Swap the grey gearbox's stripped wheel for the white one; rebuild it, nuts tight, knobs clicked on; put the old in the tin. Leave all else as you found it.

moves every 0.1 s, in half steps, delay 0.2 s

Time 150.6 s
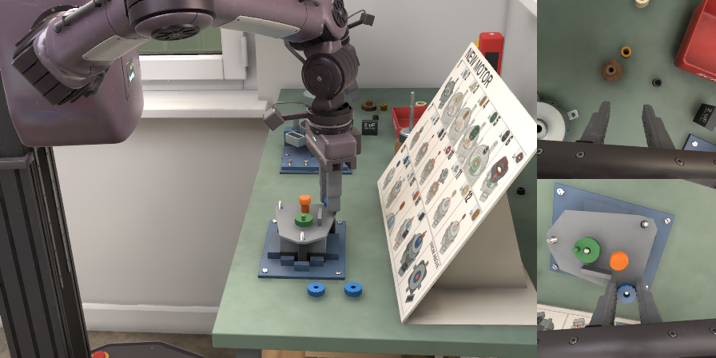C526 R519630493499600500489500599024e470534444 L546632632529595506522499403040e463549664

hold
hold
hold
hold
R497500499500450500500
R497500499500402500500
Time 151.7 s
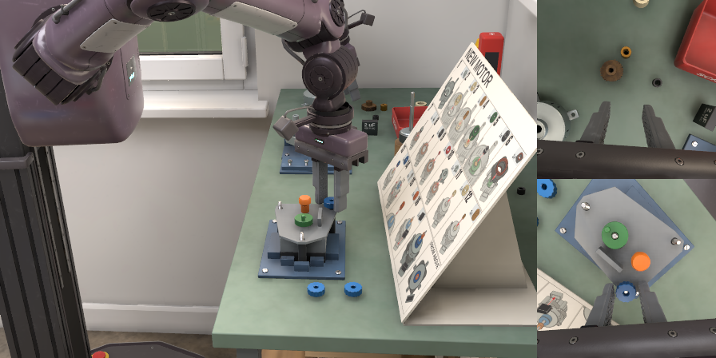C526 R519630493500600500426500567030e469529446 L546632632529596506522499403040e463549664

R497500499500386500500
R499500498500386500500e505502502
R497498499500384500500e504504500
R497500499500384500500e506508498
R499498498499384498500
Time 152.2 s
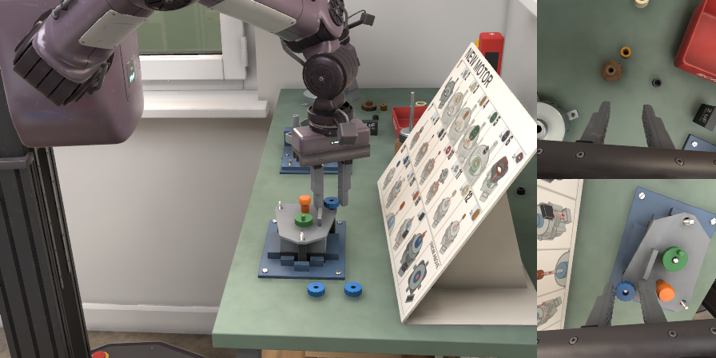C526 R520630493500600500407500463030e469528448 L546632632529595506522499403040e463549664

R499500498500384500500e503500501
R497498499500384500500e505504502
R497500499500384500500e503502503
R498498501500384500500e503502503
R497498499500384500500
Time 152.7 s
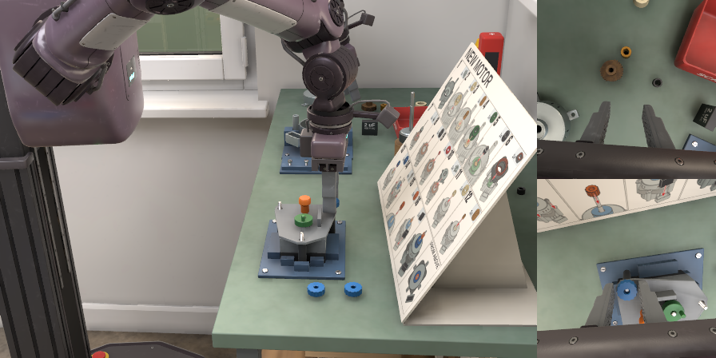C526 R519630493500600500493500400030e469528447 L546633632529596506522499403040e463549664

R497498499500386500500e504502500
R497500499500386500500
R499500498500384500500e504504500
R498498501500384500500e504504500
R497500499500384500500e506508500
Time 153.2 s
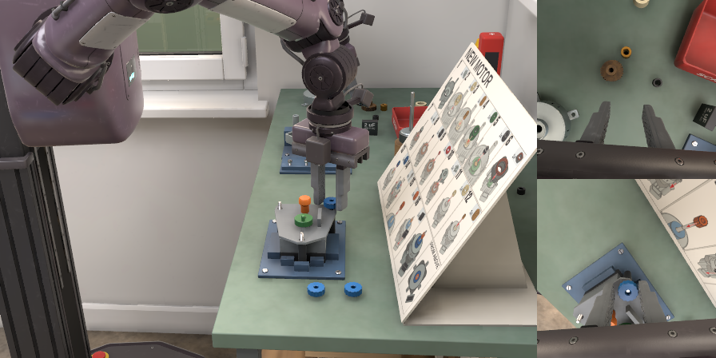C526 R519630493500600500586500450030e469527448 L546632632529596506522499403040e463549664

R497498499500384500500e503502503
R497498499500392500470
R498498501500434500500
hold
R499500498500498500500
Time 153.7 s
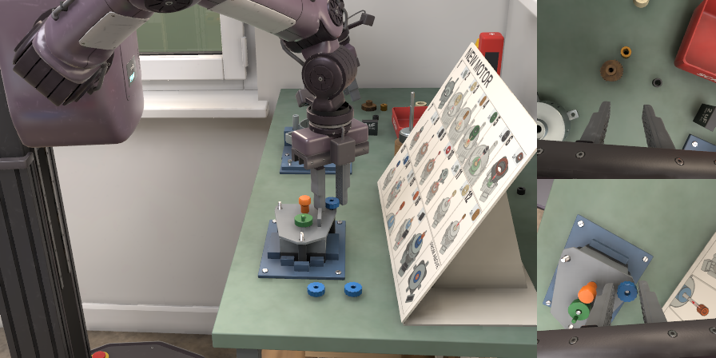C526 R520630493500600500584500554030e468527448 L546633632529596506522500403040e463549664

R499500496
hold
R499500496500508500500
R499500496500550500500
R499500496500594500500e508522488
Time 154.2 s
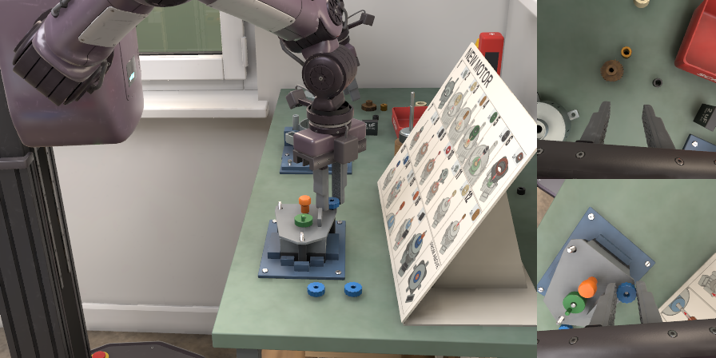C526 R519630493500600500579500561024e468526449 L546632632529596506522499403040e463549664

R499500496500614500500
R497500497500618500500
R497500497500618500500e507524489
R496500495500618500500
R494500496500618500500
